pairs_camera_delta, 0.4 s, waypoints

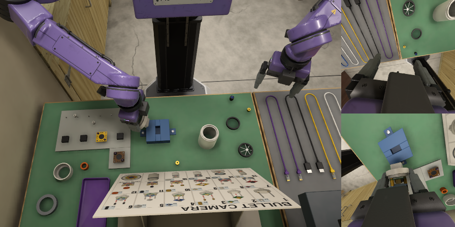R -104 19 800, 6 41 91, -22 90 -39, 57. L 313 -78 742, 0 47 88, -94 -29 16, 94. Base. Camera 796, 0 -46 -89

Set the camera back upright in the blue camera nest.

R: position x=+34 y=+3 z=-9 rotation rx=+4.2 ry=-28.4 rz=+9.4 grip=-10 | L: position x=+1 y=+0 z=+0 | base forward=+0 left=+0 turn_left=+0.0
